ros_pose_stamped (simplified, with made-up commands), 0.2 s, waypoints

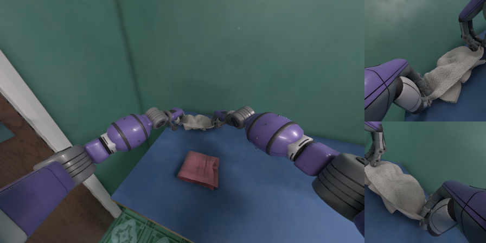R 762 -22 795, 27 12 -95, 87 40 30, 1, tips 14 42 122, 22 58 125, 4 58 125, -12 54 122. L 741 167 796, 42 -12 -90, -87 24 -44, 0, tips 16 -42 123, 21 -57 125, 5 -56 124, -12 -52 122. Base. Head 14 36. Camera 203 22 1202, 79 20 -58, 25 -97 0
right_pose: {position: {x: 0.7619, y: -0.0224, z: 0.7950}, orientation: {x: 0.533, y: 0.832, z: 0.126, w: 0.082}}
right_gripper: {position: 0.0012}
right_thumb: {thumb_x: 0.0144, thumb_y: 0.0417, thumb_z: 0.1223}
right_index: {index_x: 0.0215, index_y: 0.0579, index_z: 0.1250}
right_middle: {middle_x: 0.0037, middle_y: 0.0579, middle_z: 0.1248}
right_ring: {ring_x: -0.0124, ring_y: 0.0535, ring_z: 0.1219}
left_pose: {position: {x: 0.7410, y: 0.1665, z: 0.7965}, orientation: {x: -0.591, y: 0.775, z: -0.179, w: 0.135}}
left_gripper: {position: 0.0000}
left_thumb: {thumb_x: 0.0159, thumb_y: -0.0421, thumb_z: 0.1226}
left_index: {index_x: 0.0205, index_y: -0.0574, index_z: 0.1250}
left_middle: {middle_x: 0.0045, middle_y: -0.0558, middle_z: 0.1237}
left_ring: {ring_x: -0.0123, ring_y: -0.0522, ring_z: 0.1218}
base: {forward: 0.0000, left: 0.0000, turn_left: 0.000}
head: {pan: 0.250, tilt: 0.621}

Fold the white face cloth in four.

right_pose: {position: {x: 0.7601, y: -0.0228, z: 0.7990}, orientation: {x: 0.543, y: 0.827, z: 0.122, w: 0.081}}
right_gripper: {position: 0.0000}
right_thumb: {thumb_x: 0.0162, thumb_y: 0.0492, thumb_z: 0.1196}
right_index: {index_x: 0.0209, index_y: 0.0501, index_z: 0.1221}
right_middle: {middle_x: 0.0039, middle_y: 0.0545, middle_z: 0.1234}
right_ring: {ring_x: -0.0124, ring_y: 0.0533, ring_z: 0.1219}
left_pose: {position: {x: 0.7407, y: 0.1676, z: 0.8011}, orientation: {x: -0.591, y: 0.776, z: -0.176, w: 0.134}}
left_thumb: {thumb_x: 0.0162, thumb_y: -0.0500, thumb_z: 0.1196}
left_index: {index_x: 0.0205, index_y: -0.0498, index_z: 0.1223}
left_middle: {middle_x: 0.0046, middle_y: -0.0553, middle_z: 0.1236}
left_ring: {ring_x: -0.0123, ring_y: -0.0521, ring_z: 0.1218}
base: {forward: -0.0001, left: 0.0000, turn_left: 0.000}
head: {pan: 0.253, tilt: 0.620}
